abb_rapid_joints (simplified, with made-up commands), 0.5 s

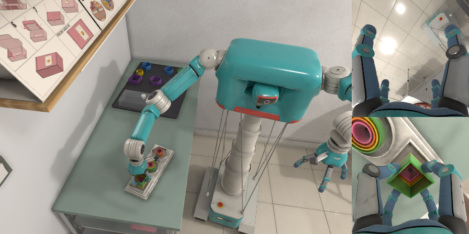R joints 40 43 -23 61 52 -92 13, 528 -452 929, 0 1 -100, 99 -12 0, 51, tips 0 -32 123, 32 0 123, 0 32 123, -32 0 122. L joints 87 54 -60 94 -81 104 -31, 474 212 1223, 0 0 -100, 0 -100 0, 126, tips 0 73 123, 73 0 123, 0 -73 123, -73 0 123. Torso joints 581. Base. Camera 1078 -105 1929, -69 -22 -69, -31 95 1
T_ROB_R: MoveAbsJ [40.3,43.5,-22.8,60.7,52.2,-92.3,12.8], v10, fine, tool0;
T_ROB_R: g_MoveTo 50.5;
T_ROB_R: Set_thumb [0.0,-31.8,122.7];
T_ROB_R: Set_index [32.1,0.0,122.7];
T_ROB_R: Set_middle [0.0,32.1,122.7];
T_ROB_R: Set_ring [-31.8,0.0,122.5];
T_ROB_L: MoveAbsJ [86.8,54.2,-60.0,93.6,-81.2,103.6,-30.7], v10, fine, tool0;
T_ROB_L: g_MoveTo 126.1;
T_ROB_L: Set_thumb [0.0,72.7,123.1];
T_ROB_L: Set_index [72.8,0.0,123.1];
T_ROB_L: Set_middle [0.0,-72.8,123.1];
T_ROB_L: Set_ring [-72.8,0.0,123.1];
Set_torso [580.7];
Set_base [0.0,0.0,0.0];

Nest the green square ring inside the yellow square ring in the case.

T_ROB_R: MoveAbsJ [39.7,41.6,-23.6,56.9,51.1,-88.6,11.1], v60, fine, tool0;
T_ROB_R: g_MoveTo 35.6;
T_ROB_R: Set_thumb [0.0,-21.7,120.1];
T_ROB_R: Set_index [16.1,0.0,118.0];
T_ROB_R: Set_middle [0.0,16.3,118.0];
T_ROB_R: Set_ring [-15.9,0.0,117.9];
Set_base [-0.1,0.0,0.0];
